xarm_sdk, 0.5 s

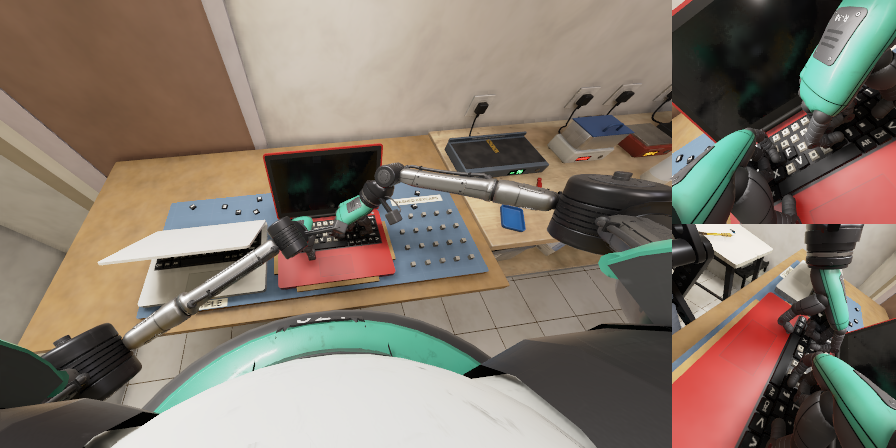R 385 -91 884, -11 -11 -99, -1 99 -11, 26, tips 16 18 107, 17 74 105, 6 44 74, -10 40 66, -22 39 60. L 372 25 884, -10 -12 -99, -99 -5 11, 27, tips 16 -17 107, 17 -75 105, 6 -44 74, -10 -40 66, -22 -39 60. Base. Head -7 58. Camera 69 -7 1466, 53 -6 -85, -11 -99 0
right.set_servo_cartesian([385.2, -91.5, 884.3, -173.5, -6.3, -180.0])
right.set_gripper_position(231)
right.move_thumb(16.4, 17.6, 106.7)
right.move_index(16.8, 73.8, 105.0)
right.move_middle(6.4, 43.6, 74.2)
right.move_ring(-10.1, 39.9, 65.9)
right.move_little(-21.6, 39.0, 59.6)
left.set_servo_cartesian([372.3, 24.8, 883.8, 173.8, -6.9, -86.6])
left.set_gripper_position(237)
left.move_thumb(15.6, -17.3, 106.7)
left.move_index(16.7, -74.6, 104.9)
left.move_middle(6.2, -43.5, 74.0)
left.move_ring(-10.0, -40.3, 65.9)
left.move_little(-21.7, -38.9, 59.7)
base.move(0.0, 0.0, 0.0)
head.move(-6.5, 57.5)

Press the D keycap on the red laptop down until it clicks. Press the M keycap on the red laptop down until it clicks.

right.set_servo_cartesian([385.2, -95.1, 886.8, -173.0, -6.5, -180.3])
right.set_gripper_position(253)
right.move_thumb(15.6, 17.1, 107.1)
right.move_index(15.4, 79.7, 110.2)
right.move_middle(6.4, 43.4, 73.5)
right.move_little(-21.1, 39.0, 59.4)
left.set_servo_cartesian([370.7, 25.4, 885.9, 173.1, -6.4, -87.1])
left.set_gripper_position(253)
left.move_thumb(15.6, -17.3, 106.6)
left.move_index(15.6, -78.1, 109.9)
left.move_middle(6.2, -43.6, 73.8)
left.move_ring(-10.0, -40.2, 65.9)
left.move_little(-21.5, -38.9, 59.8)
base.move(-0.1, 0.0, 0.0)
head.move(-6.4, 57.5)
